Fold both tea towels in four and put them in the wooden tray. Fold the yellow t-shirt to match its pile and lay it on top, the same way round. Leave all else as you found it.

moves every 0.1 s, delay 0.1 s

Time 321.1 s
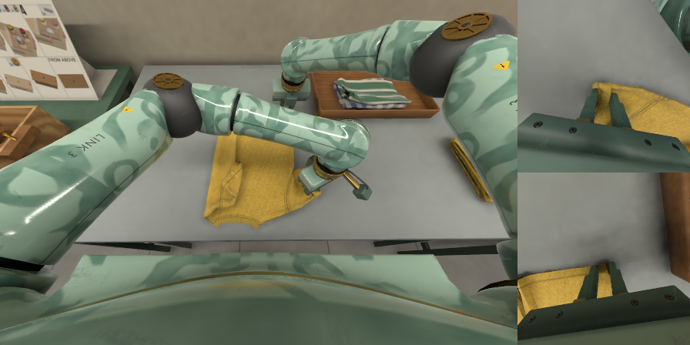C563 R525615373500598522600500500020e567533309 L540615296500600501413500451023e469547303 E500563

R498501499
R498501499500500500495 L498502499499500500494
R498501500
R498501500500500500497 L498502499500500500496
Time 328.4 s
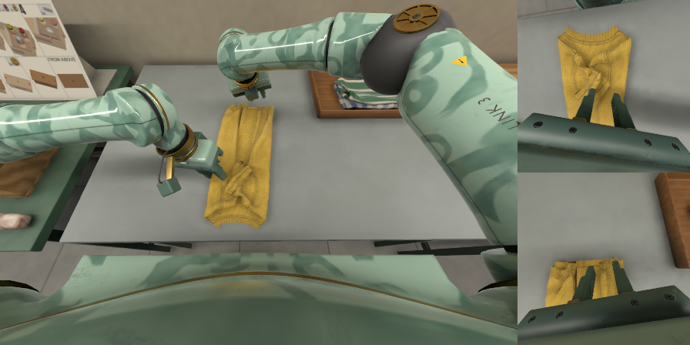C563 R501598371516587547596476511032e552529309 L474596300526597504405524517030e388548285 E500563

R511491495496488499500 L487491517498483504500
R513492494496488499500 L488492517498483503500
R513492494496488500500e524491500 L489493518499483503500
R513493494496488500504 L489494519499484504500
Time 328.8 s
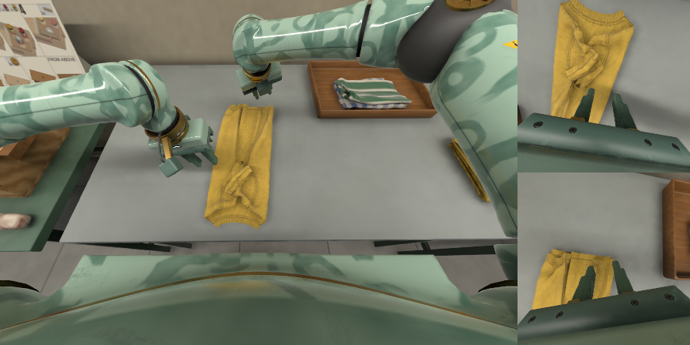C563 R505594369510589545593476528032e560526309 L469592307520598508402520494033e387544285 E500563

R514494494496488499500 L489494519499484504500
R513495495496488499500 L490495519499483503503
R512495495496488499500 L490495518499483502500
R511495495497488498500 L491495517500483501500
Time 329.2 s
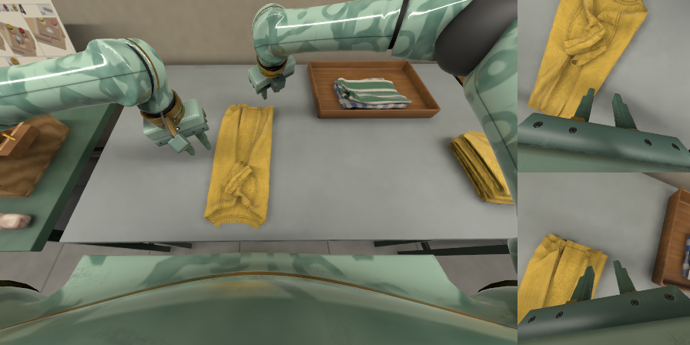C563 R510591366502591541586477546036e570524309 L464590315513599510406516469037e388540287 E500563

R511494495498488496500 L491495518501483500500
R511494495498488495503 L492496518502483499500
R511495495498487496500 L492496518503484499500
R512495495498488496500 L492495518502484499503
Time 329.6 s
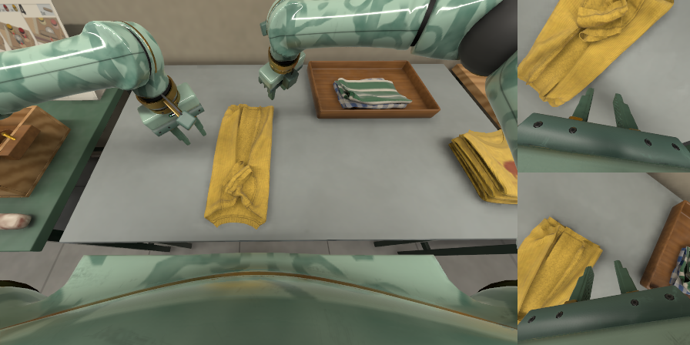C563 R516589364499593537572475565039e579523307 L459588324510598515419517443036e388537287 E500563

R511495495498488495500 L492495519502483498500
R511495495498488495500 L492496519503483498500
R511495495498488495500 L492497519503483498500
R511496495498488496503 L494497519502483498500
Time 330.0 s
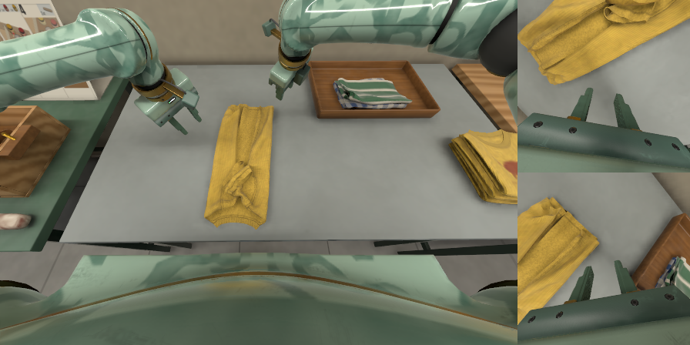C563 R521587362499594535557472578039e583522306 L456586333508598520437521425039e388536287 E500563

R512496495498488496500 L494497520502483499500
R512497495498488495500 L493497520502483499503
R512497495499488495500 L493497521503483498500
R511497495499488496500 L494497520503483498500
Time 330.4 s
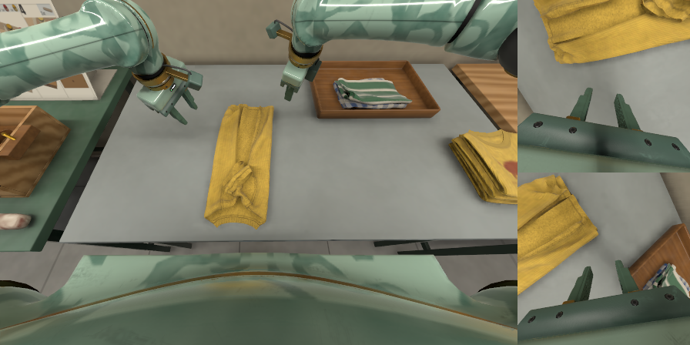C563 R526585361499595532541471586042e587522305 L453585341505597524456524413042e389536288 E500563

R512497496498488496500 L494498520502484499500
R511498495498488495503 L495498520502484499500
R509499496498491496500 L496499516502487499500
R505499498499494498500 L497499510502492499500
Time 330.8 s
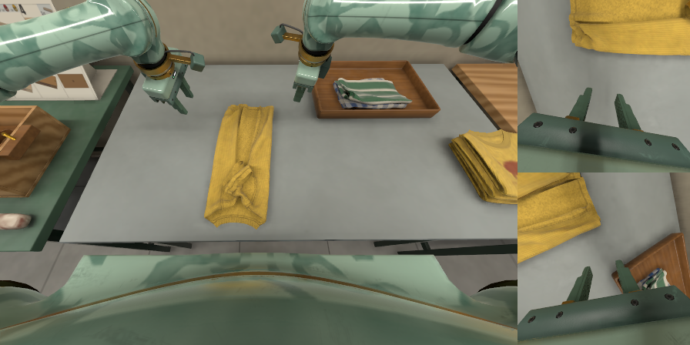C563 R531584358500595530520471593045e592522303 L450584351501596528483528406042e393535291 E500563

R503500499 L498499504
L500499501500499500500
R500499499
hold
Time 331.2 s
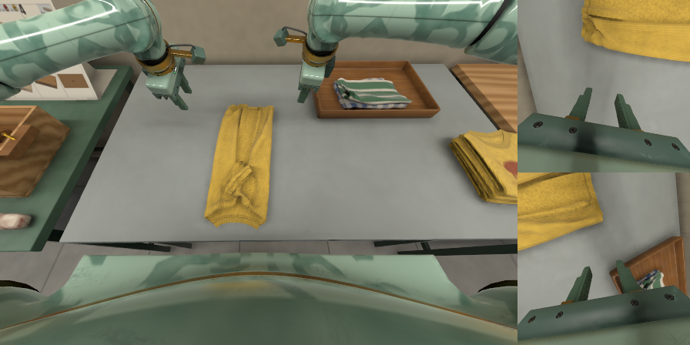C563 R532585358500596530517471594045e593523303 L450584353500596529488529405042e393535292 E500563

hold
hold
B501502500
B505507500
B510514501
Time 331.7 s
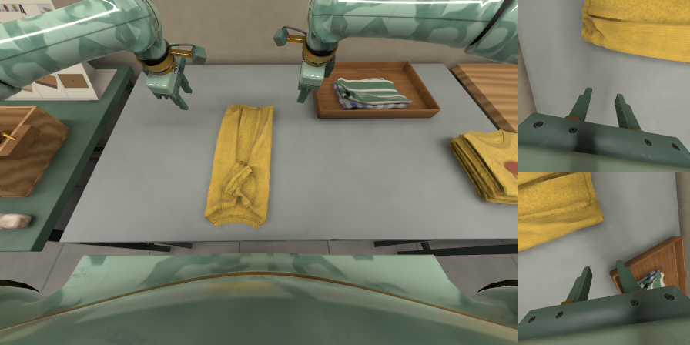C563 R532584358500595530517471594045e592523303 L450584353500596529488529405042e392535292 E500563

B513518501
B513518501
B509513501
hold
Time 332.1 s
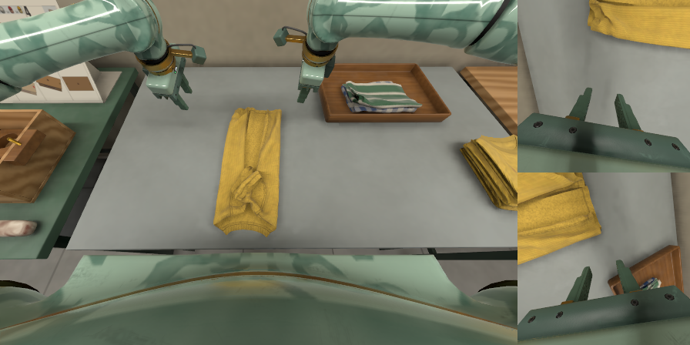C563 R532584358500596529517471594045e593522303 L450585353500596529488529405042e393535292 E500563

hold
hold
hold
hold
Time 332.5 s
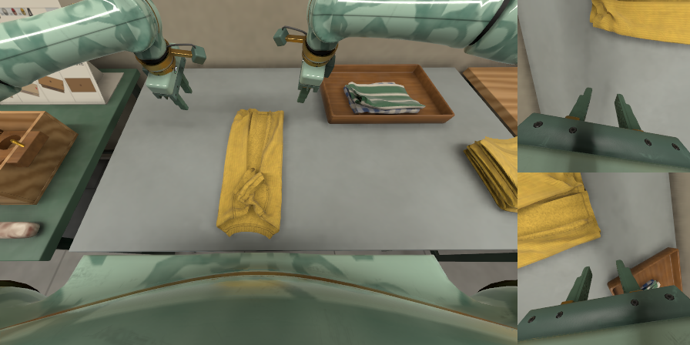C563 R532584358500596530517471594045e593523303 L450584353500596529488529405042e393535292 E500563

hold
hold
R497504501498499500500 L508504502498500500503
R494510503496499500500 L517510506496499500500
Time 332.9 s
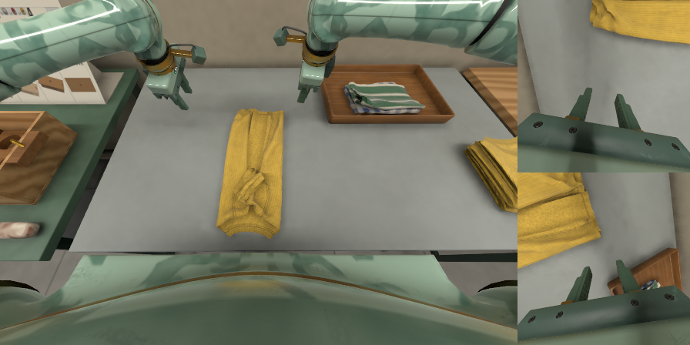C563 R532584358500596530517471594045e593523303 L450584353500596529488529405042e393535292 E500563

R491515505494498500500 L525515511494498500500
R489518507493497500500 L531517513493498500500
R488519507493497499500 L533518513493499500500
R488519506493497499500 L534519513493499499500
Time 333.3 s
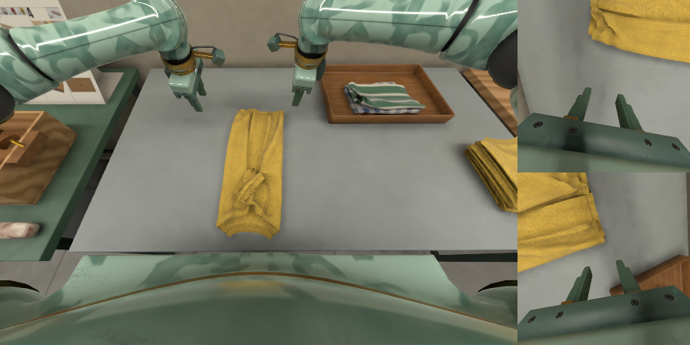C563 R528591361499598521514479597045e586527306 L460590357499598521490521403045e405537299 E500563

R488519506492497500500 L534519513493498499500
R488520507492497500500 L534519513493498500500
R488519507493497499500 L534519514493498500500
R489518506494497499500 L532518513493498500500
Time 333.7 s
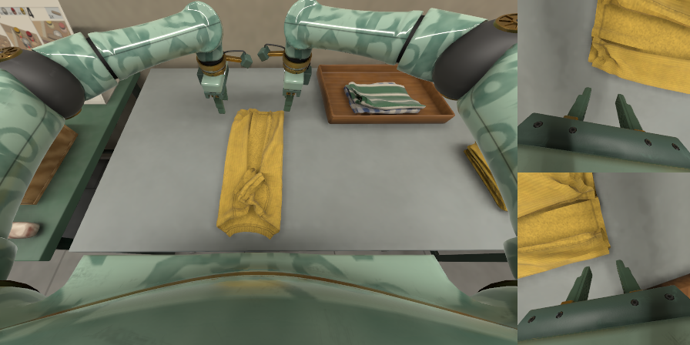C563 R522601364499600507509493599045e571536309 L477600364499600507492507401045e431542307 E500563

R491513505495498500500 L525514509495499500500
R494508503497499500500 L517508506498499499500
R497503500499500500500 L508503503
L502501501500500500500
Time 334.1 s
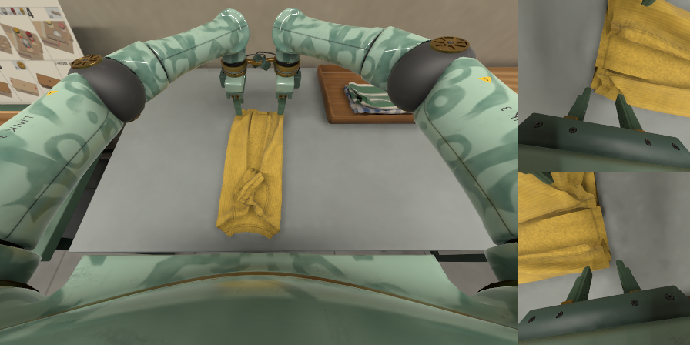C563 R519606366500600500506500600045e563539309 L486605368500600500494500400045e445544308 E500563

R500499500
hold
hold
hold
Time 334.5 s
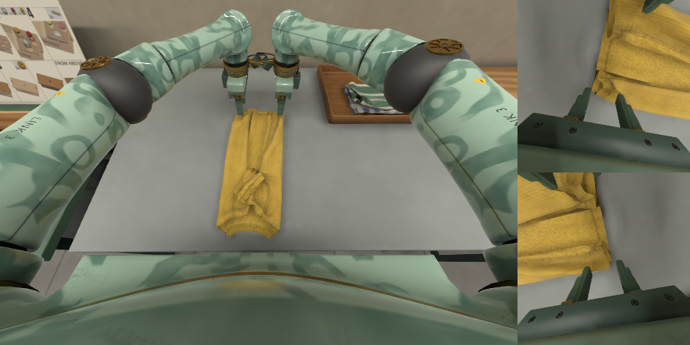C563 R519606366500600500506500600045e562539309 L486606368500600500494500400045e447544308 E500563

hold
R500504499 L500504499
R500510498499500500500 L499509500
R499516498 L499515500499500500500
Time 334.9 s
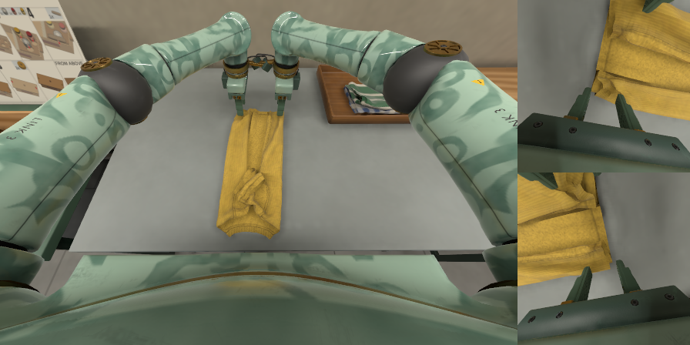C563 R519608366500600500506500600045e562541309 L486608368500600500494500400045e447546308 E500563

R499519498499500500500 L499518500
R500515499499500500500 L499516500499500500500
R500509499 L500509500
R500504499 L500504500
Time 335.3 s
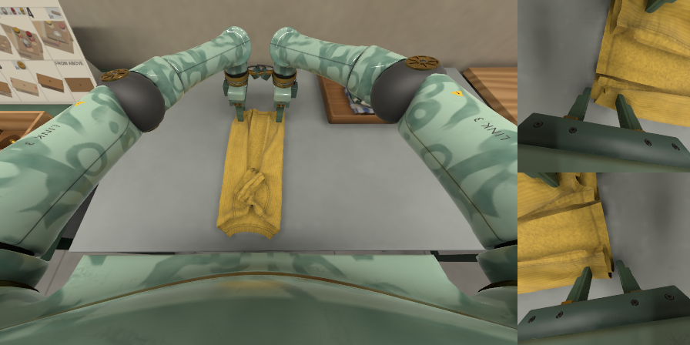C563 R519615366500600498506502600045e560544308 L486614368500600498494498400046e451548307 E500563

hold
hold
hold
hold
R500502499500500500496 L499504499500500500495
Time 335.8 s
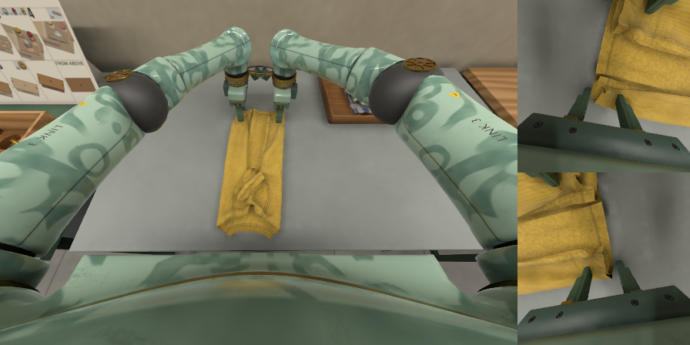C563 R519615366500600498506502600044e559545309 L486614369500600498494498400045e452549307 E500563

R500502498500500500490 L499504498500500500490
R500502498
R500502499500500500494 L500504498501500500493
R500501498
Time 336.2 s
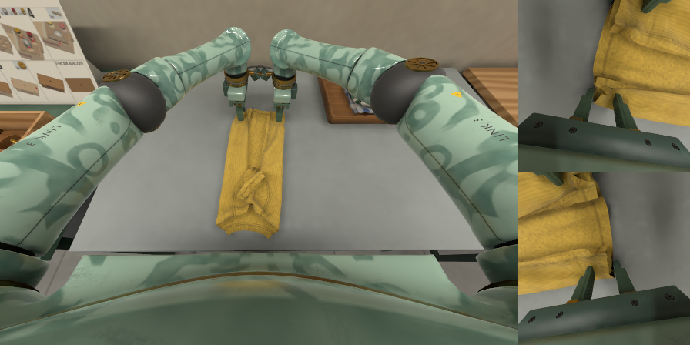C563 R518615365499600498506502600028e560545309 L486614368500600498494498400028e450549307 E500563

R500502498500500500495 L500504498500500501495
R500502498 L500504497
R501502498500500499494 L500504497500500500494
R501502497 L499504497
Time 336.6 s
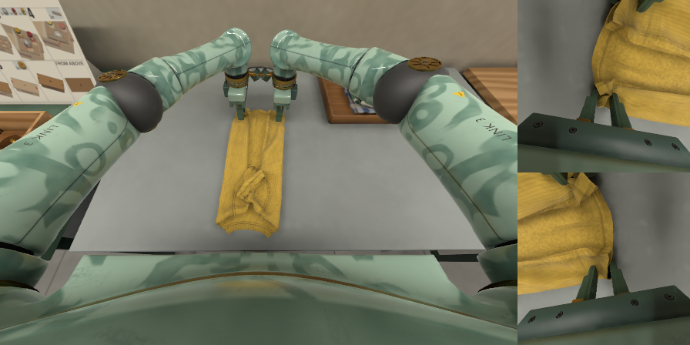C563 R518615364500600498506502600017e561545309 L486614367500600498494498400017e449549307 E500563

R500502498500500500494 L499504498500500500495
R500502498 L500504497
R500502498500500500497 L500504497500500500495
L499504497
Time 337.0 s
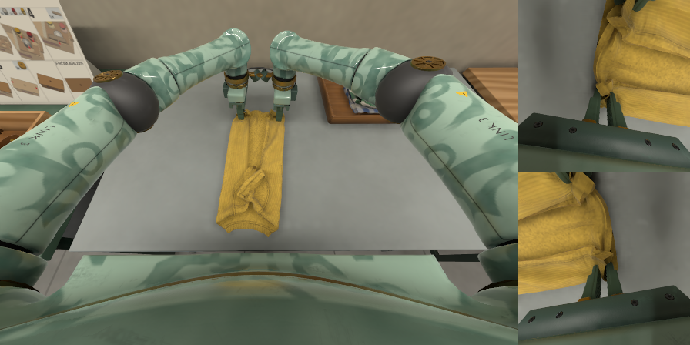C563 R518615363500600498506502600007e562545309 L486614366500600498494498400007e447549307 E500563

R501502498500500500495 L499504498
R501502497 L499504497500500501500
L499504497
hold
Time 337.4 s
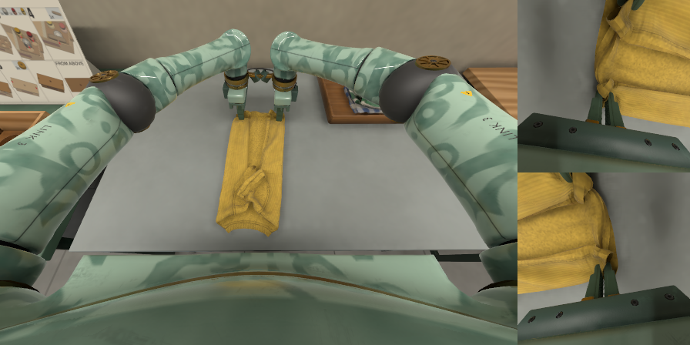C563 R519615363500600498506502600004e563544309 L486614366500600498494498400007e446549307 E500563

R500502499
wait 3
R500494499501501500500 L499496497500501500500
R500486498502501500500e509487502 L499488496502501500500
R499477495503502500500 L499479495503501500500
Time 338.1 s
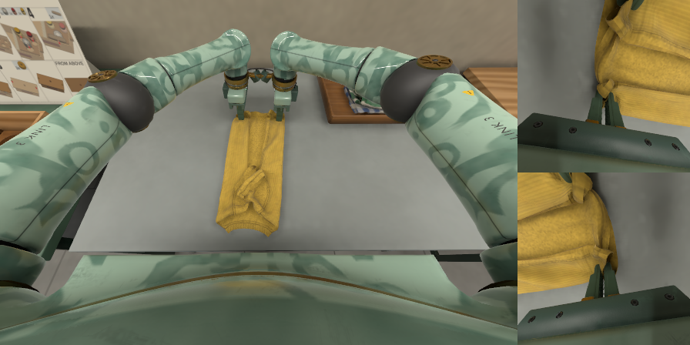C563 R519613362500600499507501600004e566542309 L486612365500600499494499400007e442548307 E500563

R499472492503502499500 L500472492503502500500e480483502
R500472490503501499500 L500471489503502500500
R499473487504501500500 L499473487503501500500
R498475483504500500500 L499475483503500500500
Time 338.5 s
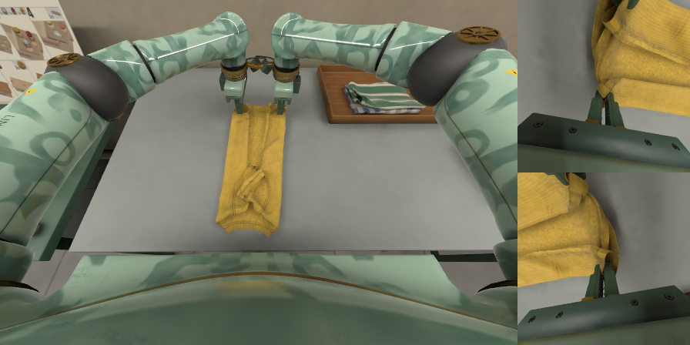C563 R518602359500600505509495600004e573533309 L486601361500600504491504400007e433541308 E500563

R498476480503500500500 L498476479503500499500
R498478477502500500500 L498477476503500499500
R498480475503500500500 L498480475503500500500
R498483475503500499500 L498484475503500500500
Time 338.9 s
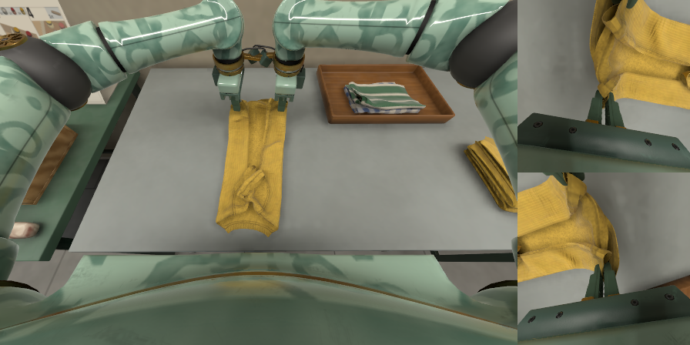C563 R518593351500600509509491599004e578527308 L485592354501600510491510401007e425537307 E500563

R497486475503500499500 L498486474502500500500
R497488474503500500500 L497487473502500500500
R497489474503500500500 L497488473503500500500
R497489473503500500500 L498489472503500499500
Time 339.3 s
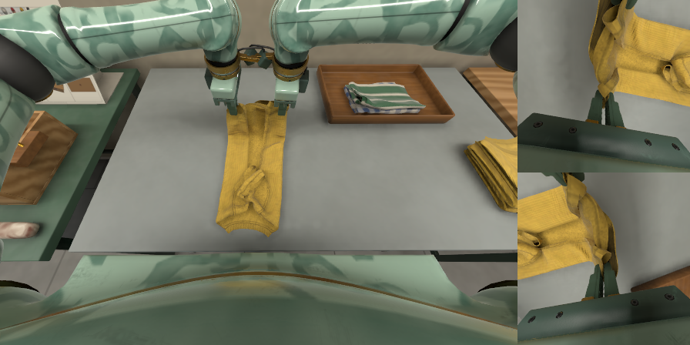C563 R517585338501599515509485598004e584519305 L484585341501599515491515402007e416530304 E500563

R497491471503500499500 L498491471502500499500
R497493470503500499500 L497493470502500500500
R497494471502500500500 L497494471503500500500
R497496477502500500500 L498496476502500500500
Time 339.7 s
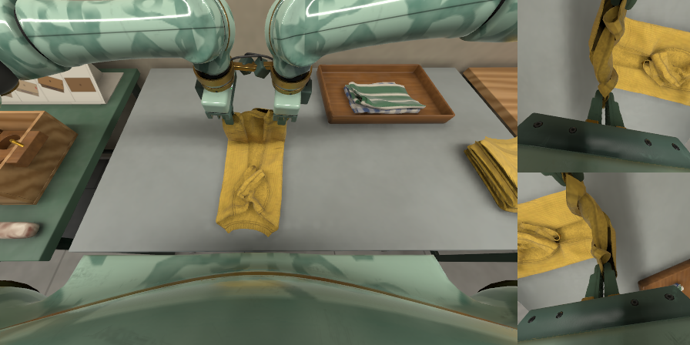C563 R516582327502598520509480598004e585514304 L483582330502598519492519402007e412527303 E500563

R498498484 L499498484501500500500
R499499492 L499499492
hold
R500500500
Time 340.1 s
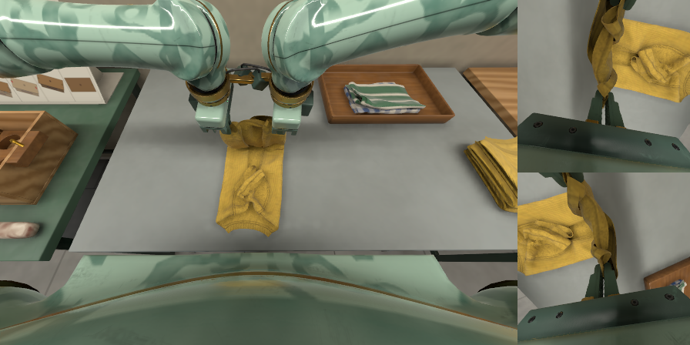C563 R515581320502598522509478597004e585511303 L482581323502598522491522403007e410525301 E500563

hold
hold
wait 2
B493501500
B479502500
